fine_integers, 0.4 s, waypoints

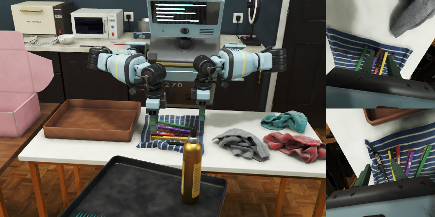R 579 -96 885, 1 0 -100, -100 0 -1, 53. L 513 87 902, 1 1 -100, 100 0 1, 33. Base. Camera 1674 38 1477, -90 -8 -43, -9 100 1
57946,-9642,88527,-22108,22166,-107,5255,51298,8705,90194,-22213,-22190,-178,3278,0,0,0

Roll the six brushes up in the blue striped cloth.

60379,-14751,85345,-22087,22174,-104,4655,51301,8686,90193,-22213,-22187,-181,3278,4,0,0
